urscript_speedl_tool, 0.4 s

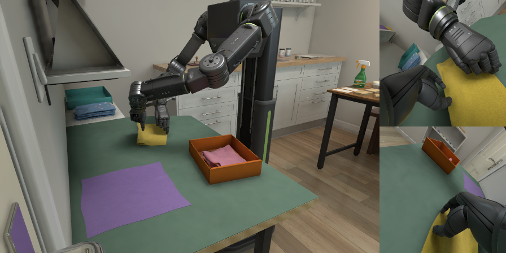R -115 422 1023, 0 100 -1, 28 -1 -96, 19, tips 12 17 105, 13 61 105, 5 36 62, -8 34 56, -18 32 50. L -213 386 978, 0 100 1, 31 1 -95, 13, tips 13 -21 104, 13 -56 105, 5 -37 62, -8 -34 55, -18 -33 49. Base. Camera 435, 0 37 93, 100 1 0

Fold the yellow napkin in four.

speedl(in_tool([0.016, -0.001, 0.000, 0.00, 0.00, 0.00]), a=5) # right
rq_move(197) # right
set_thumb([0.000, 0.000, 0.000]) # right
set_index([0.000, 0.000, 0.000]) # right
set_middle([0.000, 0.000, 0.000]) # right
set_ring([0.000, 0.000, 0.000]) # right
set_little([0.000, 0.000, 0.000]) # right
speedl(in_tool([0.004, -0.024, 0.007, -0.02, -0.01, 0.09]), a=5) # left
rq_move(196) # left
set_thumb([0.000, 0.001, -0.003]) # left
set_index([0.000, 0.000, 0.000]) # left
set_middle([0.000, 0.002, 0.000]) # left
set_ring([0.000, 0.000, 0.000]) # left
set_little([0.000, -0.003, 0.002]) # left
set_base([0.000, 0.000, 0.000])
